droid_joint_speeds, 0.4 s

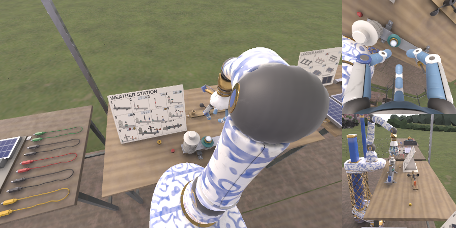R joints 0 1 -30 119 0 60 61, 355 -171 253, -1 -1 -100, -1 -100 1, 40, tips 0 -28 147, 24 14 146, -24 14 147. Torso joints 587. Base. Head -14 50. Camera 14 132 757, 62 -16 -77, -25 -97 0

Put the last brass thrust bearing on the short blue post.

[-0.32, 0.01, 0.36, 0.24, 0.00, -0.25, -0.56, 0.72, 0.000, 0.000, 0.000, 0.000, 0.000, 0.000, 0.000, 0.000, 0.000, 0.000, 0.000, 0.000, 0.000, 0.00, 0.00]
